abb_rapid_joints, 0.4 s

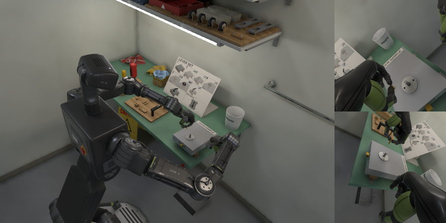R joints 55 52 -50 80 94 -69 -48, 538 -281 121, 1 0 -100, 44 90 1, 40, tips 15 9 125, 15 85 125, 6 44 74, -10 40 66, -21 39 59. L joints 80 9 -90 86 43 -75 73, 549 -60 143, 3 1 -100, -99 16 -3, 0, tips 18 -35 107, 19 -54 108, 6 -44 67, -10 -42 59, -22 -40 54. Torso joints 467. Base. Camera -289 -797 1147, 52 58 -63, 76 -65 4
T_ROB_R: MoveAbsJ [54.7,51.7,-50.3,79.5,94.0,-69.3,-48.3], vmax, fine, tool0;
T_ROB_R: g_MoveTo 40.3;
T_ROB_R: Set_thumb [14.9,8.8,124.7];
T_ROB_R: Set_index [15.0,84.6,125.3];
T_ROB_R: Set_middle [6.3,43.6,74.0];
T_ROB_R: Set_ring [-9.9,40.3,65.6];
T_ROB_R: Set_little [-21.2,38.6,59.1];
T_ROB_L: MoveAbsJ [80.2,9.3,-89.7,85.6,43.5,-75.2,72.9], vmax, fine, tool0;
T_ROB_L: g_MoveTo 0.0;
T_ROB_L: Set_thumb [17.8,-35.2,106.8];
T_ROB_L: Set_index [19.4,-54.1,108.3];
T_ROB_L: Set_middle [6.5,-43.7,66.6];
T_ROB_L: Set_ring [-10.4,-41.7,59.3];
T_ROB_L: Set_little [-21.9,-40.2,53.5];
Set_torso [466.6];
Set_base [0.0,0.0,0.0];

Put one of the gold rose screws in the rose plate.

T_ROB_R: MoveAbsJ [54.7,51.6,-50.3,79.7,93.9,-69.3,-48.1], vmax, fine, tool0;
T_ROB_R: g_MoveTo 40.6;
T_ROB_R: Set_thumb [14.8,8.4,124.6];
T_ROB_R: Set_index [15.0,84.8,125.3];
T_ROB_R: Set_middle [6.3,43.7,73.9];
T_ROB_R: Set_ring [-10.0,40.2,65.6];
T_ROB_R: Set_little [-20.8,38.8,58.7];
T_ROB_L: MoveAbsJ [77.2,0.1,-92.0,74.4,40.4,-71.8,74.5], vmax, fine, tool0;
T_ROB_L: Set_thumb [18.3,-38.6,105.3];
T_ROB_L: Set_index [19.1,-51.6,106.2];
T_ROB_L: Set_middle [6.4,-43.7,67.4];
T_ROB_L: Set_ring [-10.5,-41.9,59.2];
T_ROB_L: Set_little [-21.6,-40.2,53.4];
Set_base [-0.1,-0.1,0.0];
